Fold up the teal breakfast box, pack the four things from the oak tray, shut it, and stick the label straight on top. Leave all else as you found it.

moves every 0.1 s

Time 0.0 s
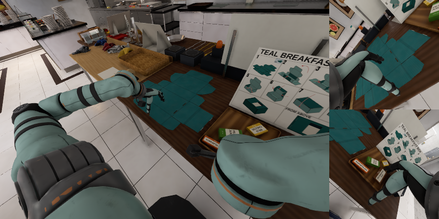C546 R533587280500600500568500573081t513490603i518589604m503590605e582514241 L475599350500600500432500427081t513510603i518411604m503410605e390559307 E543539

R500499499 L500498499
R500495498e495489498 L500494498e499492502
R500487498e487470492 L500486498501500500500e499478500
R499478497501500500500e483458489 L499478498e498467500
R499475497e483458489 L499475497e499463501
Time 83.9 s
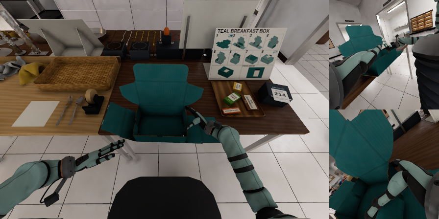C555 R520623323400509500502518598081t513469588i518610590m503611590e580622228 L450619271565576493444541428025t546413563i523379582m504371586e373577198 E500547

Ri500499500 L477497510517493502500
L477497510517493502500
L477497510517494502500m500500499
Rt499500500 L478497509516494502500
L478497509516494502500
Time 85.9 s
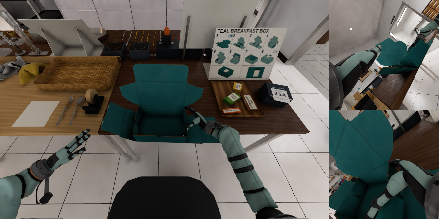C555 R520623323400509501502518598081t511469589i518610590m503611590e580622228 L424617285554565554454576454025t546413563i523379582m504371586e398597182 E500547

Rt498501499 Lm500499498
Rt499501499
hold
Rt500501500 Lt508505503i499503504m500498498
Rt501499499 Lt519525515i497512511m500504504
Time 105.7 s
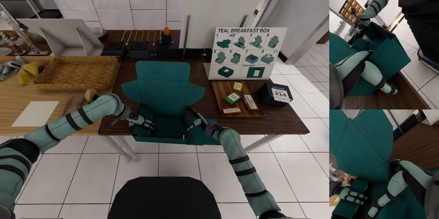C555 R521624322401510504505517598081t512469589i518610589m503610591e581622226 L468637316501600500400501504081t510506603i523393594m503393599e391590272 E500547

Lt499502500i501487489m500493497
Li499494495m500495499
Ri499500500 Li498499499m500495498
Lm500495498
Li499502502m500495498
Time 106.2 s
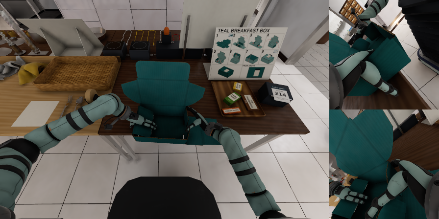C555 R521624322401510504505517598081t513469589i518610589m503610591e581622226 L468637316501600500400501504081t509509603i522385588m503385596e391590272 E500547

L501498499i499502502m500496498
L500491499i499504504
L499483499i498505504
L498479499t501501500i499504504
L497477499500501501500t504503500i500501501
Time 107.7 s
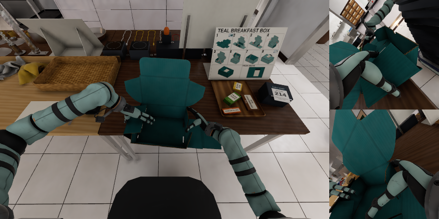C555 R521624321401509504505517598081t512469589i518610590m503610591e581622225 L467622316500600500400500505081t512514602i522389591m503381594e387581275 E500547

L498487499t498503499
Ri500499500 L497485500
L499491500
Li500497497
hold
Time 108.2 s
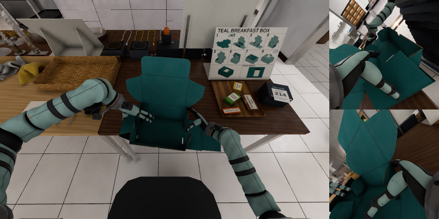C555 R521624321401509504505517598081t513469589i518609590m503610591e581622225 L466618316500600500400500505081t511516601i521389591m503381594e386579275 E500547

Ri500501500 Lm501499500
hold
Li500497497
hold
R500498500498501500500 L499498491500500497500
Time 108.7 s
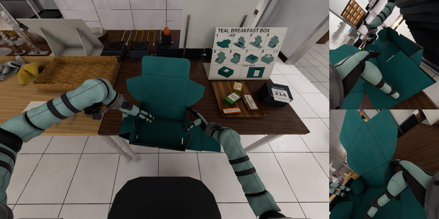C555 R521624321401509504506518598081t513469589i518610590m503610591e581622225 L466618316500600500400500505081t511516601i521389591m504380594e386579275 E500547

R499495501495503500500 L496496478500501492500
R497493501493504501500 L493494464499502488500
R497493501491505501500 L491493453499503484500
R497493503490505501500 L493494449496501483500
R497492505491504500500 L496497452492497486500
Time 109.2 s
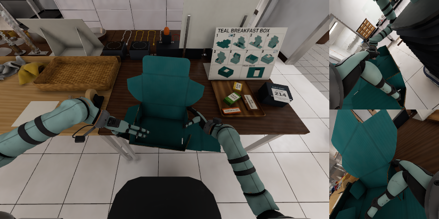C555 R519621324401509511513533593081t513469589i518610590m503610591e580622226 L463616294525597496404525506081t511516601i521388591m504380594e375581256 E500547

R497495509494500500500 L500500461489494491500
R498498516498495500500 L505503471486492496500
R499501520500493500500 L507505478483491499500
R499501519501493500500 L507505480483490500500
R499500513501494500500 L507504480484490500500e499504490
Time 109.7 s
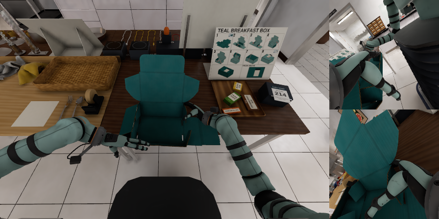C555 R518621332400509501504536593081t513469589i518610590m503610591e582620238 L466618279533591475406529482081t511516601i521388591m504380594e371581245 E500547

L507504479484490500500
R501498500 L507505479484490500500
L506505480484490500500
L506505480484490500500
L506506480484490500500
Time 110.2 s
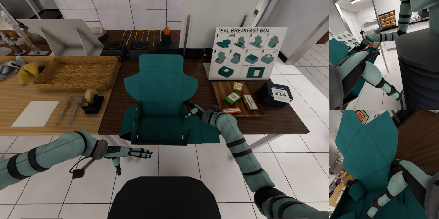C555 R518621333400509499503536593081t513469589i518610590m503610591e583620241 L469621268540580455412519456081t511516601i521388591m504380594e371582239 E500547

Ri500500499 L513507481486491500500
L525508484488492499500
L537509491491494498500
L547511499
L547509505500499499500e537542515
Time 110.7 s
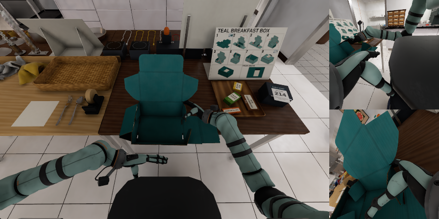C555 R518621333400509499503536593081t513469589i517610589m503610591e583620241 L488627263546571447418513445081t511516601i521388590m504380594e380596241 E500547

L540506508501498498500
Ri500500501 L529504509501496499500
L517501510501495500500
L509499511501495500500
L507499512501494500500
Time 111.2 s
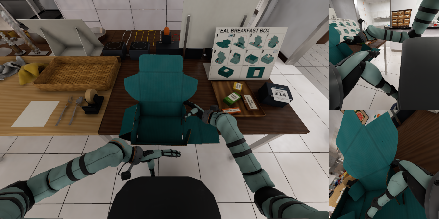C555 R518621333400509499503536593081t513469589i517610590m503610591e583620241 L499629269551571451422514439081t511516601i521388590m504380594e392607245 E500547

L508499512501494500500
L508499511500494500500
Ri501499500 L508498511500494500500
L508499511501495500500m500500499
L506499508501496500500m499499498
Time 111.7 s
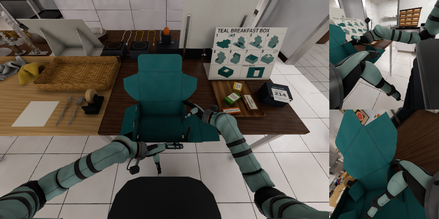C555 R518621333400509499503536593081t513469589i518610590m503610591e583620241 L504629276556571457429514431081t511516601i521387590m504381594e397611246 E500547

L503498503m499498496
Lm498498497
Ri499500500 Li500499499
Lm499500500
Lm500501502
Lm501504505
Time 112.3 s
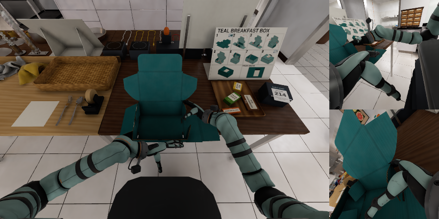C555 R518621333400509499503536593081t513469589i518610589m503610591e583620241 L504629276556571458430514430081t511516601i521388590m503379592e398612245 E500547

R500498498 Lm501502503
L499500498m501500501
R500498499 Lm500498498
L500499499
Ri501500501
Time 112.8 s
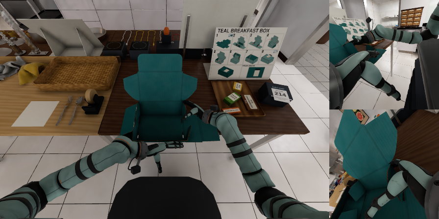C555 R518621333400509499503536593081t513469589i517610589m503610591e583620241 L504629276556571458430514430081t511516601i521388590m504380594e398612245 E500547

hold
R500499498
R499498494501500500500 L500498502
R499497489502500500500 L500498504
R499498487502500500500 L499498505m499500500
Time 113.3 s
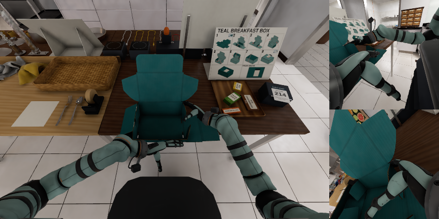C555 R518621330400510500503534594081t513469589i519611590m503610591e583620239 L504629277556571458430514430081t511516601i521387590m504380594e398611246 E500547

R498498487502500500500i499498501 L499498505m499501500
R498498487502500500500e496503488 L499498505
R499498487502499500500e497503488 L499498505m499501500
R500498488 L499497505m499499500
R500499489501500500500 L499498505
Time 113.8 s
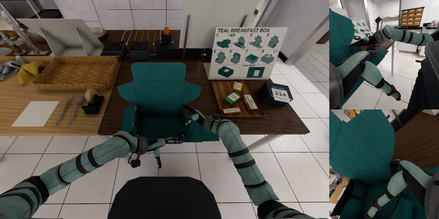C555 R517620324400510500503531595081t513469589i518610590m503611591e582621232 L504628280556571458430514430081t511516601i521387590m503381594e398610249 E500547

R500500493502500500500i499499500m500500499 L500498503m500498500
R500501497503499500500 L500498502m500497498
R501501499504499501500m500499500 Lm500496497
R501501499504500501500 L500499500m500496496
R500501498504500500500 Lm500497496
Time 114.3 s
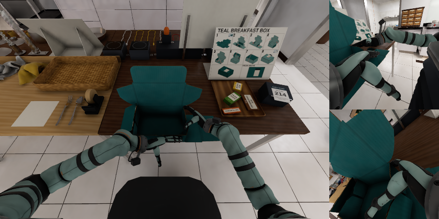C555 R518621323400509500502525597081t513469589i518610589m504611590e582622230 L504628281556571458430514431081t511516601i521387590m504379594e398610250 E500547

R500501498504500500500m500499501 Lm499496495
R500501499504500500500 Lm498497495
R500502500503500500500 Lm498499498
R500502500503500500500 Lm497502501
R500502500503499500500i500500501 Lm497504504
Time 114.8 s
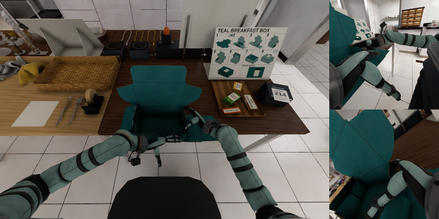C555 R518623323400509500502518598081t513469589i518610589m504611591e580622229 L504628281556571458430514430081t511516601i521387590m502380592e398610250 E500547

Lm498505506
R500499500500500500500 Lm500506506
R500499499 Lm502501502
Lm502498498
L499499497t502492503i498510507m502516506
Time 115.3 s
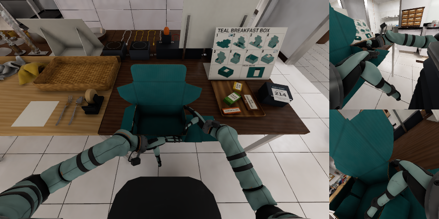C555 R518623323400510500501517598081t514469589i518611590m504610591e580622229 L504628281556571458430514430081t511516601i521388590m503383596e398610250 E500547

Rt499500500 L493498488t502486504i497531516m501536509
L484496478499500500500t502484504i497533514m500537508
Rt498500500i499498501 L470492475497500499500t501486501e471484475
L458489477495499499500t500490500i499511500m500511500e461472473
L452487480493499498500i500508499m500510500e456461475
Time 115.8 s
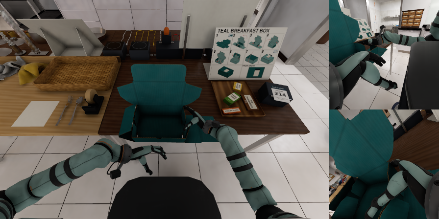C555 R518624323400510500501517598081t512469589i517609590m504610591e580622229 L489625271558568455431511429060t513496605i518424606m503423605e386603239 E500547

Ri500499500 L451486483492499498500t500495500i500503500m500505500
L451486485495498498500t500501500i500505500m500505500
L453487488499497498500t500499500m500503500
Ri500501500 L463491496506496498500t500498500
L475496505513495498500
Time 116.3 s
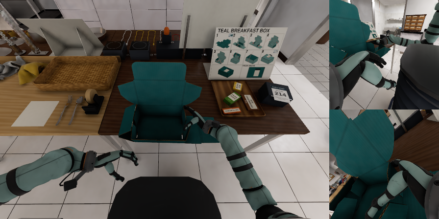C555 R518623323400510500501517598081t512469589i518610590m504610591e580622229 L465619266563566459436515425051t513493605i518429605m503430605e368577224 E500547

L482498510517494499500t500499500i500502500
Rt501500500 L485499511518494499500t500493500i500507500m500503500
L486500511518494499500t500500499i500501500m500501500
L487500510517494500500t500493499i500504499m500502499
L487500510517494500500t500502500i500497500m500499500
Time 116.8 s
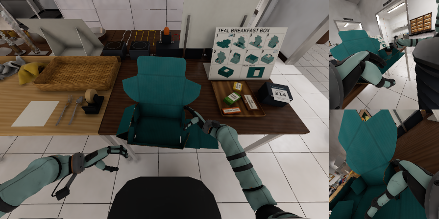C555 R518623323400510500501517598081t513469589i517610590m504610591e580622229 L457619273567574490444540427043t513489604i518434605m503432605e371579207 E500547

L487499510518494499500i500497500
Ri501499500 L487499510518494499500m500498500
L488500510517494500500
L488500510517494500500
L487500510518494499500
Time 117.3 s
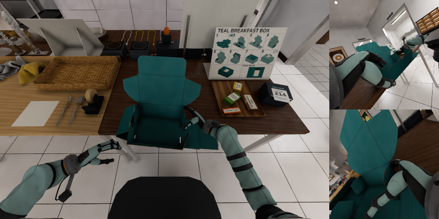C555 R518624323400510500501517598081t513469589i518610590m504610591e580622229 L450619281567571522453564439048t513491605i518430605m503430605e384591192 E500547

Ri500501500 L487500510518494499500
L488500511517494500500
L488501511517494500500
L488501512517495499500
L492501518515497499500
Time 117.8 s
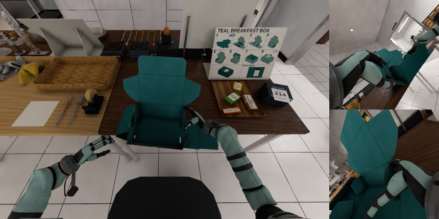C555 R518623323400510500501517598081t513469589i518611589m504610591e580622230 L443620289565558550459582459048t513491605i518430605m503430605e401603187 E500547

L496501525512500499500
L502502530507503498500
Ri500499500 L506502531503505498500
L507501528502505499500
L506500523501504500500
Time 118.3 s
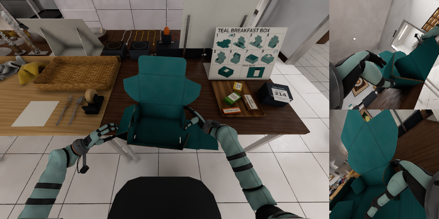C555 R518624323400510500501518598081t513469589i518610589m504610591e580622229 L445621304570550551460587471048t513491605i518430605m503430605e403613204 E500547

L504499513500502500500
L501498503
hold
hold
hold
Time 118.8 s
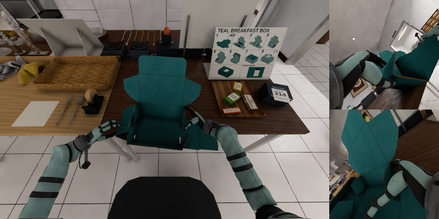C555 R518623323400510500501517598081t513469589i518610589m504610591e580622229 L445621307571550550459587471048t513491605i518430605m503430605e402614208 E500547

R499497501497502500500 L495498487500501501500
R498495501494504500500 L489497473499502501500
R498493501493505500500 L484496462498502502500
R498493501493505501500 L484496457496503502500e488476465
R497493502492505501500 L493497464491504503500
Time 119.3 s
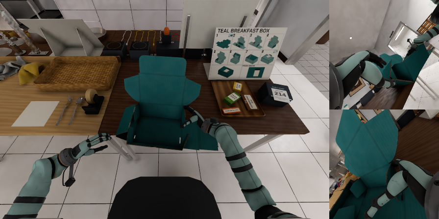C555 R517621325401509506509529595081t513469589i518610589m504610591e580622230 L439621290571555544455583468048t513491605i518430605m503430605e399607196 E500547

R497494504492505500500 L502499474486505504500
R499497511494502500500 L508500481483506504500
R501498518496499500500 L510499484483506503500
R502501524498497500500 L510498486483506503500
R503502526499495500500 L509498485483506504500
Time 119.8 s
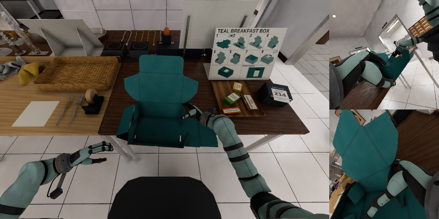C555 R516621334401509505508537592081t513469589i518610589m504610591e579622238 L443621279569570517445566449048t513491605i518430605m503430605e387594192 E500547

R503502525500495500500 L510499485483506504500
R503502521500496499500e500495525 L510499485483505503500
R502500511500498499500 L510499485484505503500
L510499485484506504500
R501498499501500500500 L510499485483506504500
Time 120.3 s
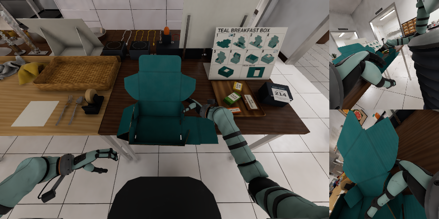C555 R517622341400510500503537593081t513469589i518610589m504610591e580619248 L448622270564576486435543438048t513491605i518430605m503430605e375582199 E500547

L510500485483506503500
R501499499500500500500 L510500485484506503500
L510500485484506504500e486482528
Ri500500501 L510500485483505504500e489485529
L510500486484505504500
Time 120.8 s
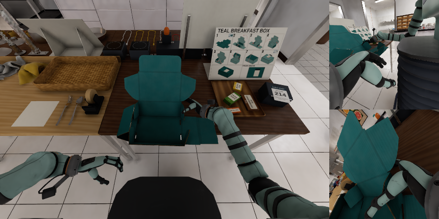C555 R517622341400510500503537593081t513469589i518610590m504610591e580619248 L453623261556571456426518435048t513491605i518430605m503430605e367573213 E500547

L508499488487504503500
R500498499 L505499491491503502500
L503499495495502501500
hold
hold
hold
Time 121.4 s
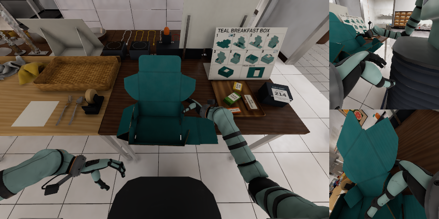C555 R517622341400510500503537593081t513469589i518610590m504610591e580619248 L455623258552566446423508436048t513491605i518430605m503430605e366571219 E500547

Ri500500499 Lt513494500i501491499m500496501
Lt536475494i502476495m500484501
Lt546455481i504459484m500463496
Lt533441467i504460479m500451485
Lt503441461i502476485m500462484
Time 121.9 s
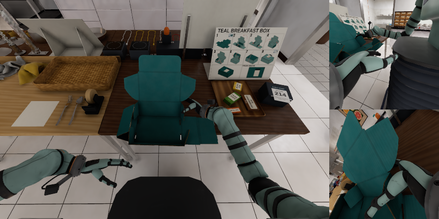C555 R517622341400510500503537593081t513469589i518610589m504610591e580619248 L455623258552566446423508436044t563444583i522388590m503387599e366571219 E500547

hold
Lt485479485i501494494m500491492
Lt492493496m501494494
L503499499t496497499
L514502501501500500500
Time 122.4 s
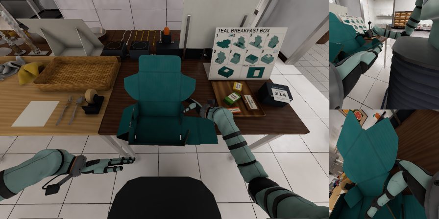C555 R517622341400510500503537593081t513469589i518610589m504610591e580619248 L456623258552566446423508436025t548413562i523379581m504372587e366572219 E500547

L526505504503501500500t498500501m500499499
L538508506504501500500t499500500
L546511508504501500500
L547511510505500500500
L544509511505499500500e529542518
